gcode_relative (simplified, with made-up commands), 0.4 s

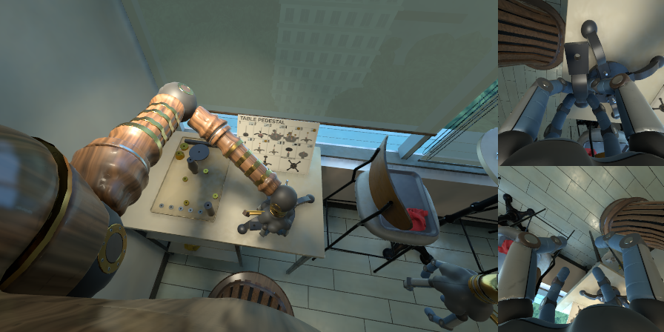R 304 -500 1133, 0 0 -100, 0 100 0, 80, tips 0 -50 179, 50 0 179, 0 50 179, -50 0 179. L 397 19 1029, 2 5 -100, 43 90 6, 29, tips 0 26 177, 23 -7 177, 5 -23 177, -24 6 176. Base. Camera 103 18 1902, 52 17 -84, 31 -95 0

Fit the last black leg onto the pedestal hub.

T1 G91 G1 X0.0 Y0.0 Z0.0 A0.0 B0.0 C0.0 S79.4
T2 G91 G1 X-17.7 Y-82.4 Z-19.6 A1.5 B0.9 C-35.3 S14.9
T2 M100 (thumb) 1.0 -0.1 0.3
